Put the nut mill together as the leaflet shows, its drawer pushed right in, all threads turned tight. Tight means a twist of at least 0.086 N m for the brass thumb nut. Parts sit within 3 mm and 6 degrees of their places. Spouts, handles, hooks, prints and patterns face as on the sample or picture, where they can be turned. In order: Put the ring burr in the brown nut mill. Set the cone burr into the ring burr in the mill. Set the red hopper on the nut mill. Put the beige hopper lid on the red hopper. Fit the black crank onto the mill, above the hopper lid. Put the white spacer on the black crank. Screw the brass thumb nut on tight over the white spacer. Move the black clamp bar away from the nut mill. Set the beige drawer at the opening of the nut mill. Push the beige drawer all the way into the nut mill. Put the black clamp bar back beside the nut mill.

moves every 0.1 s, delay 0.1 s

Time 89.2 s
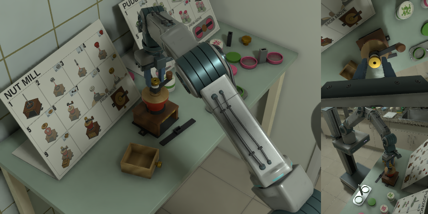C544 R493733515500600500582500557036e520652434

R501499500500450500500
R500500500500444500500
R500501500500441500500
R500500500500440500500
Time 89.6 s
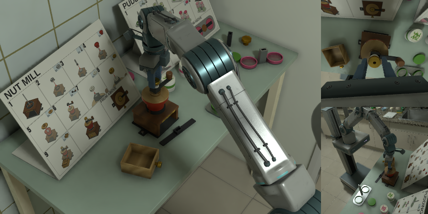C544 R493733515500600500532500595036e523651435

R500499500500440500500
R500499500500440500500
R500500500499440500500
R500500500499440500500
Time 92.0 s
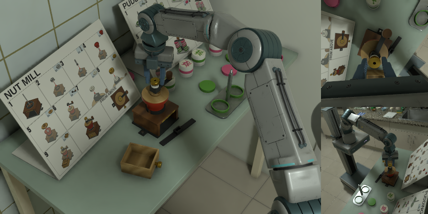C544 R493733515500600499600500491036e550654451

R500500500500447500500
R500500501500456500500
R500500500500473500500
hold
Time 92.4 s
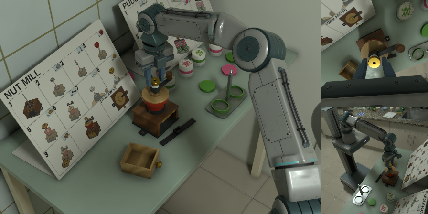C544 R493733515500600499581500558036e554656454

hold
R500500500500501500464
R500500500
R500500500500500500500
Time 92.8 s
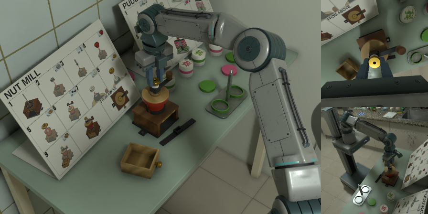C544 R493733515500600499581500559027e554656454

hold
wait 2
R500500500500517500500
R500500500500536500500
R500500500500549500500
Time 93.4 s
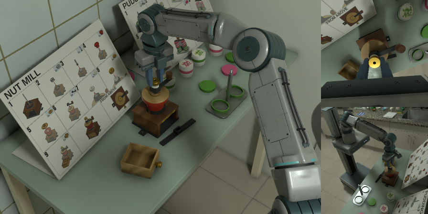C544 R493733515500600499588500547027e554656454

R500500500500553500500
R500500500500556500500e493496495
R500500500500557500500
R500500500500557500500
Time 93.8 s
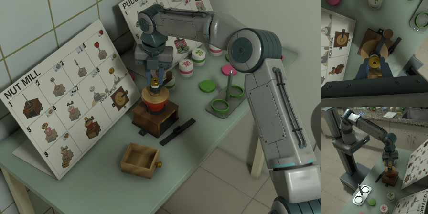C544 R493733515500600499597500475027e550654451

R500500500500556500500
R500500500500556500500
R500500500500556500500
R500500500500557500500
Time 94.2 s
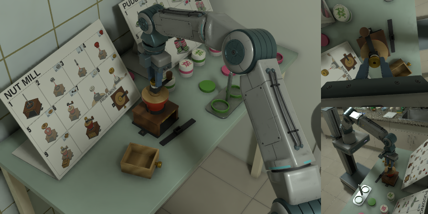C544 R493733515500600499552499414027e547652449

R500500500500557500500
R500500500500557500500
R500500500500556500500
R500500500500556500500
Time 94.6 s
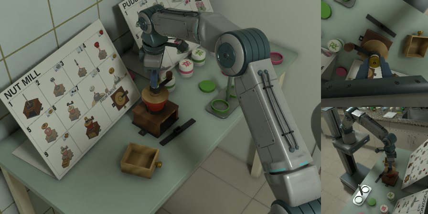C544 R493733515500600499476499403027e542650446

R500500500500556500500
R500500500500557500500
R500500500500557499500
R500500500500556499500
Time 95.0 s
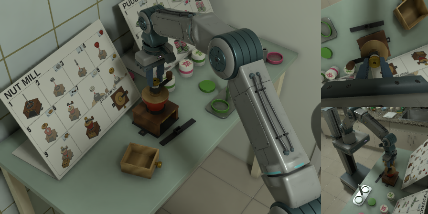C544 R493733515500600499415499448027e538649443

R500500500500556500500
R500500500500557500500
R500500500500557500500
R500500500500556500500
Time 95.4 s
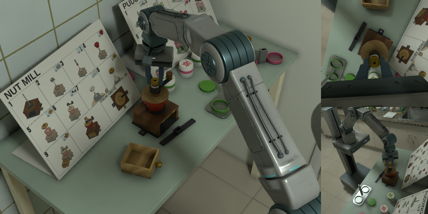C544 R493733515500600500403500523027e533649440

R500500500500556500500
R500500500500557500500e491502496
R500500500500557500500
R500500500500556500500
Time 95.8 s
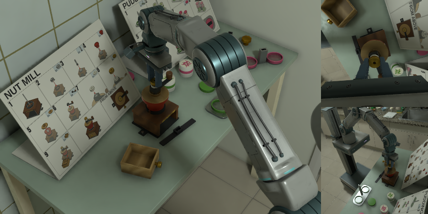C544 R493733515500600500447500585027e529650438

R500500500500556500500
R500500500500557500500
R500500500500557500500
R500500500500556500500
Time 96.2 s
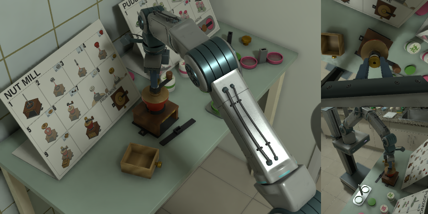C544 R493733515500600500522500597027e525651436

R500500500500555500500
R500500500500550500500
R500500500500542500500
R500500500500525500500
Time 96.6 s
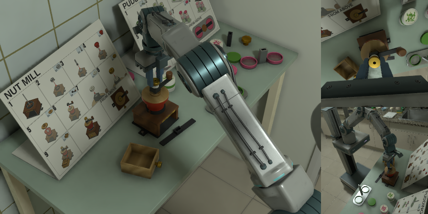C544 R493733515500600500581500558027e520652434

R500500500500510500500
hold
hold
R500500500500500500510
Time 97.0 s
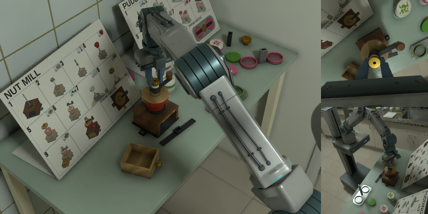C544 R493733515500600500589500545027e519653433

R500500500500500500509
hold
hold
R500500500500497500500
R500500500500483500500
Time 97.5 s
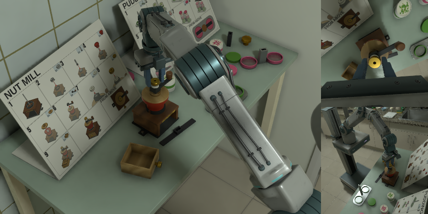C544 R493733515500600500589500545036e519653433

R501500500500466500500
R501499500500453500500
R500500500500447500500
R500500500499444500500
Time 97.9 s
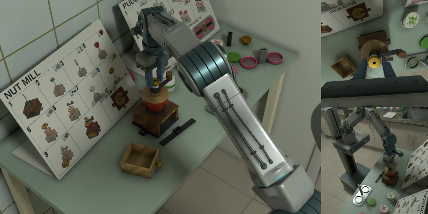C544 R493733515500600500565500576036e521652434

R500500500499443500500
R501499500500444500500
R500500500500444500500
R500500500500444500500
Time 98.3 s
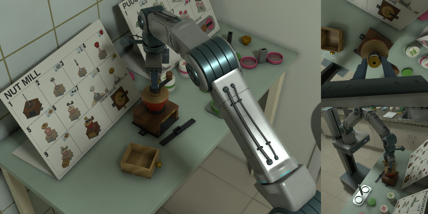C544 R493733515500600500484500599036e527650437

R500500501500444500500
R500500500500444500500
R500500499499443500500
R500500500499443500500
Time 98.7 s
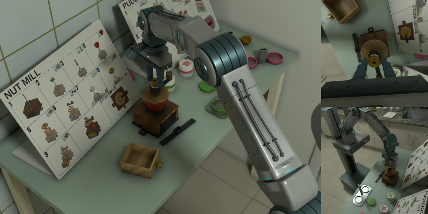C544 R493733515500600500425500566036e530650438

R500500500500444500500
R500500499500444500500
R500500499500444500500
R500500500499444500500
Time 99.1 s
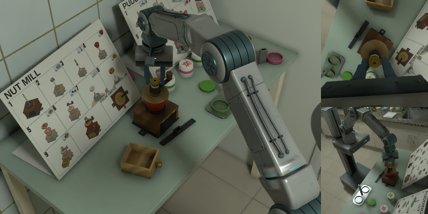C544 R493733515500600500401500485036e535649442

R500500501500444500500
R500500500500444500500e514501509
R500500500500443500500
R501500500499443500500
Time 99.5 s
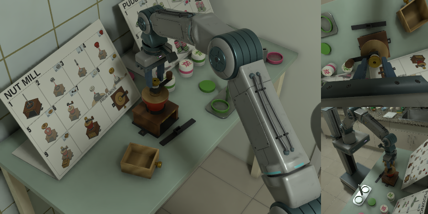C544 R493733515500600500432500426036e539650444

R500500500500444500500
R499500499500444500500
R500500500500444500500
R500500500500444500500
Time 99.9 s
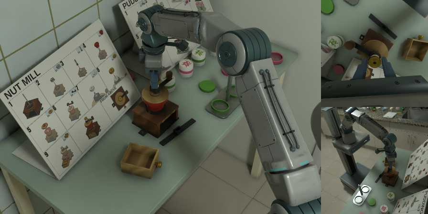C544 R493733515500600500504500400036e544651447

R500500500500444500500
R500500499500444500500
R500500500499445500500
R501500501499450500500
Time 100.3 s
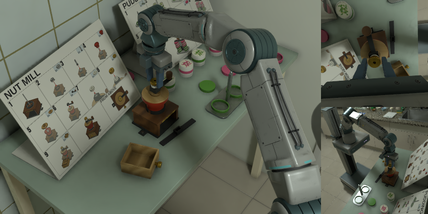C544 R493733515500600500579500439036e548653450

R500500501500458500500
R500500500500475500500
R500500499500490500500
hold
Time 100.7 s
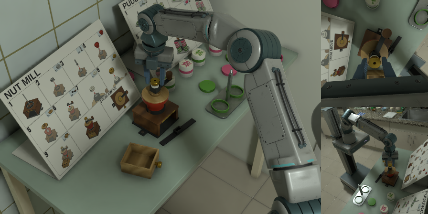C544 R493733515500600499598500483036e550654452

R500500500500500500464
R500500500
hold
hold
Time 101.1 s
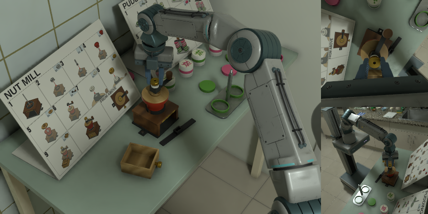C544 R493733515500600499599500483028e550654452

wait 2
R500500500500518500504
R500500500500537500500
R500500500500551500500
R500500500500555500500
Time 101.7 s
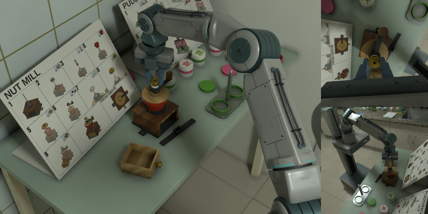C544 R493733515500600499592500461028e549653451

R500500500500558500500
R500500500500558500500
R500500500500558500500
R500500500500558500500e492497494
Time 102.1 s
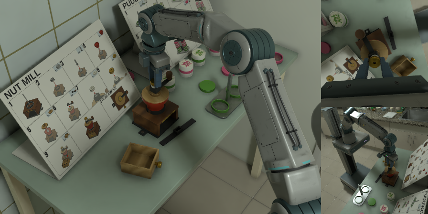C544 R493733515500600499538499407028e545651448

R500500500500559500500
R500500500500559499500
R500500500500558499500
R500500500500558500500
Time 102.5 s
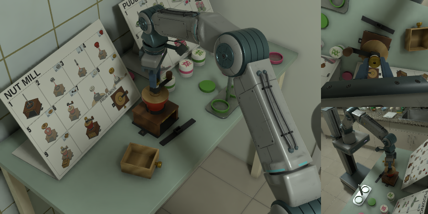C544 R493733515500600499459499409028e541650445

R500500500500558500500
R500500500500559500500
R500500500500559500500
R500500500500558499500
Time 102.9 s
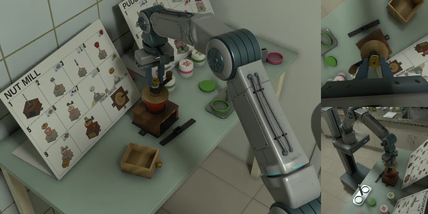C544 R493733515500600499403499476028e535649441

R500500500500558499500
R500500500500559500500
R500500500500559500500
R500500500500560500504
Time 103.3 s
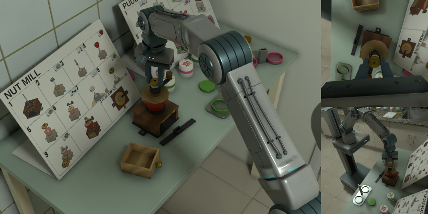C544 R493733515500600499410500543029e532650440

R500500500500561500500
R500500500500561500500
R500500500500560499504
R500500500500559499504
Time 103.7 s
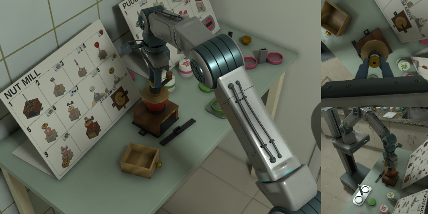C544 R493733515500600500469500595029e527650437

R500500500500554499500
R499500501500544500500
R499500501500527500504
R500500500500512500504
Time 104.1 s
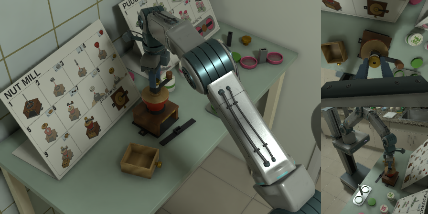C544 R492733515500600500543500590029e522652435

R501500500500504500500
hold
hold
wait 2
R501500500500502500511
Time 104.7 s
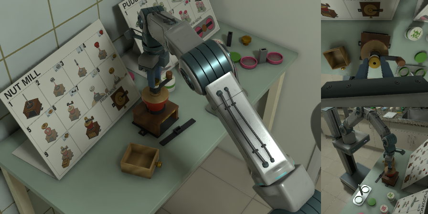C544 R492733515500600500547500588028e522652435

hold
hold
hold
R499497500
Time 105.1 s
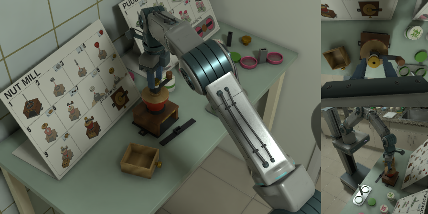C544 R493733515500600500548500588039e522652435

R499491500
R501483499500496500500
R503475498500489499500
R505474496500479498504
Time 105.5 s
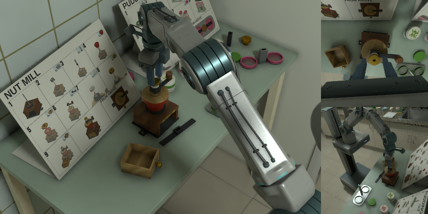C544 R493729515500600500545500589039e522651434

R508481495499469498500
R510490494499462497500
R511494494499459497500
R510496493500458497500e513486495
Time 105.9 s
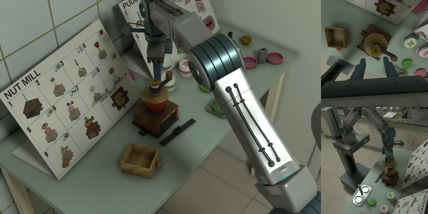C544 R496722513504600500503500600043e526647433

R511498493501458497500
R511499494501458497500
R510501494501458497500
R509502494502459497500
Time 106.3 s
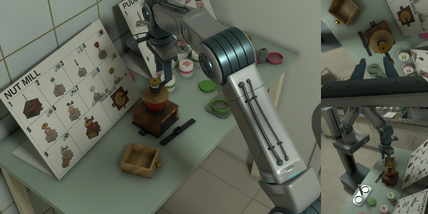C544 R500721510507600504447500585043e531641430

R510503494502459498500
R509505494502458498500
R509508495502458499500
R508512495503459499500
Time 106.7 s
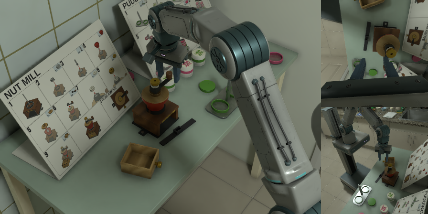C544 R504724508504599511407500536043e538634427

R509515494503459499500
R508519493503459500500
R508525493503459500500
R508533494503460501500
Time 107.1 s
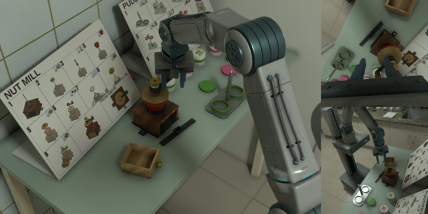C544 R507730506498599516401500487043e543632426

R507543494502461501500
R506551495502467501500
R505555495501474501500
R503553496501483501500
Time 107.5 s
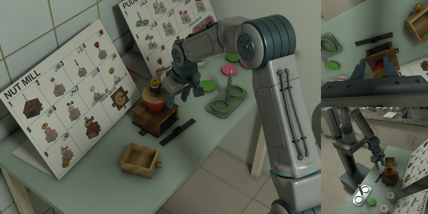C544 R510750503488598515421500438043e551636435

R502549498501490501500
R501540499501495500500
R501528499500498500500
R500515500500499500500
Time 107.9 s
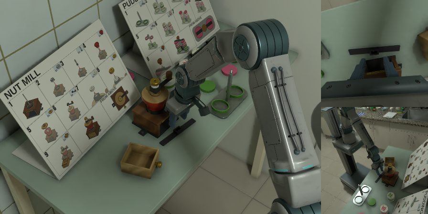C544 R511766503486598515428500431043e550642442

hold
hold
R500499500
hold
hold
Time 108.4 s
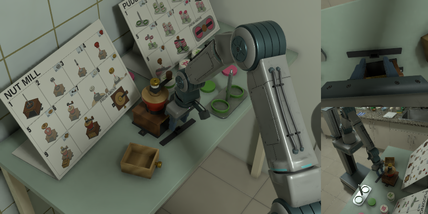C544 R511768502486598515428500430043e550644444

R500503500
R500506500
R501511500
R501514500
R501513500
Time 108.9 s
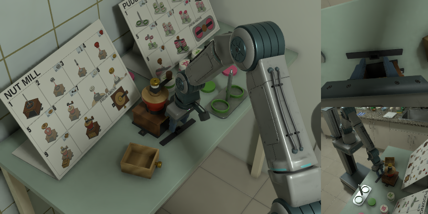C544 R511770503486598515428500430043e549646445

R500509500
R500504500
hold
hold
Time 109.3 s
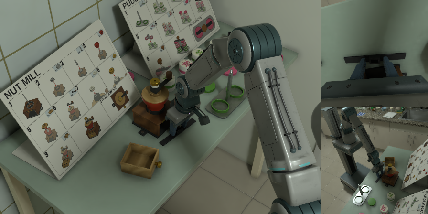C544 R511774503486598515428500430043e549648446

R500500500500500500497
hold
R500500500500500500497
hold
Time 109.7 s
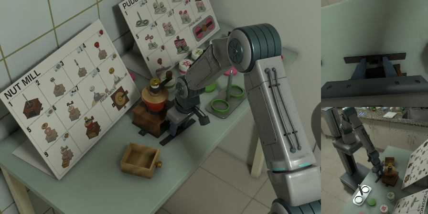C544 R511775503486598515428500430038e549648446

R500500500500500500497
hold
R500500500500500500497
hold
